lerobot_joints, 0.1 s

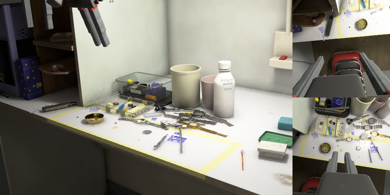R joints 19 8 -30 24 -51 -32 -27, 646 -147 235, 39 3 -92, 7 -100 0, 14. L joints 29 15 -36 14 -49 -39 9, 605 45 272, 0 0 -100, 0 -100 0, 80. Torso joints 798. Camera 48 -815 391, 71 63 -33, 65 -76 -5
{"right_j1.pos": 19.3, "right_j2.pos": 7.9, "right_j3.pos": -29.7, "right_j4.pos": 24.4, "right_j5.pos": -50.9, "right_j6.pos": -32.5, "right_j7.pos": -27.2, "right_grip.pos": 18, "left_j1.pos": 29.3, "left_j2.pos": 15.2, "left_j3.pos": -36.2, "left_j4.pos": 13.7, "left_j5.pos": -48.7, "left_j6.pos": -39.2, "left_j7.pos": 8.8, "left_grip.pos": 100, "t1.pos": 798.1}

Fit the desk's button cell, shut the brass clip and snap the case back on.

{"right_j1.pos": 16.0, "right_j2.pos": 7.7, "right_j3.pos": -29.1, "right_j4.pos": 24.8, "right_j5.pos": -49.5, "right_j6.pos": -31.8, "right_j7.pos": -25.5, "right_grip.pos": 18, "left_j1.pos": 29.2, "left_j2.pos": 15.3, "left_j3.pos": -36.2, "left_j4.pos": 13.8, "left_j5.pos": -48.6, "left_j6.pos": -39.3, "left_j7.pos": 8.9, "left_grip.pos": 100, "t1.pos": 796.3}
